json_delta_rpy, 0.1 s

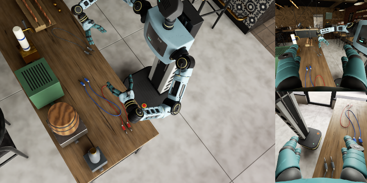R 366 -311 198, -26 73 -63, 94 34 0, 112, tips 19 -66 131, 19 66 131, -19 66 131, -19 -66 131. L 473 140 405, -15 -99 -7, -99 15 -2, 112, tips 19 66 131, 19 -66 131, -19 -66 131, -19 66 131. Base. Camera 842 623 1683, -30 -27 -91, -83 54 12

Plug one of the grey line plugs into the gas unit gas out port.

{"right": {"position": {"x": 0.1, "y": -0.4, "z": -0.2}}, "left": {"position": {"x": 0.1, "y": -0.5, "z": 0.0}}, "base": {"forward": 10.3, "left": -20.4, "turn_left": 0.6}}
